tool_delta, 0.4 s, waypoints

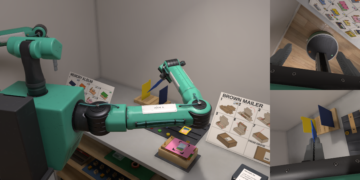R 176 586 1353, -8 65 76, 62 63 -47, 1. L -514 499 1300, 0 100 0, 98 0 -22, 110. Base. Camera 893, 0 44 90, 100 0 0

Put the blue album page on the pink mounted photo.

R449616421530500519499 L500500500 B500500500
